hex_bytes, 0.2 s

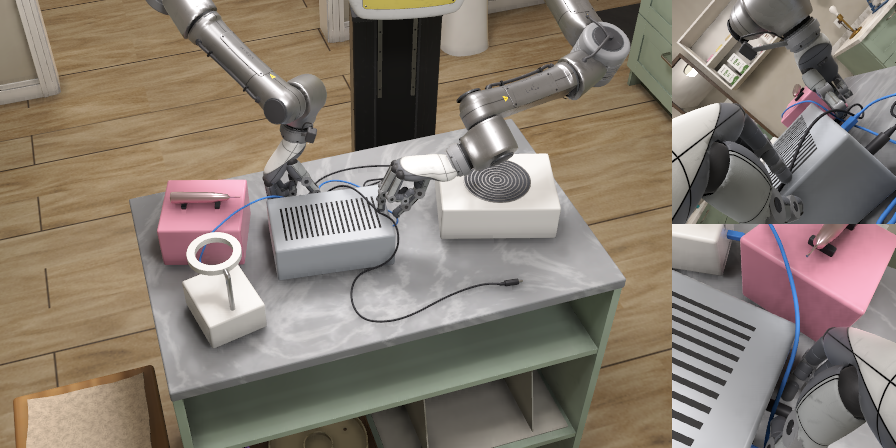R -103 1301 1414, 42 89 -19, -91 40 -13, 8, tips 17 33 122, 18 68 124, 7 47 79, -11 44 70. L 73 1247 1344, -46 85 -24, 87 49 4, 7, tips 16 -34 135, 16 -67 136, 7 -47 80, -11 -43 71. Base. Camera 1338, -2 69 72, 100 3 0

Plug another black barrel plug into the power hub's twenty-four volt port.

7F57FB797800800800EBB803810800800800800800810809800800800800800800800800800EED80080080080080A7F1800800800800800800800800800
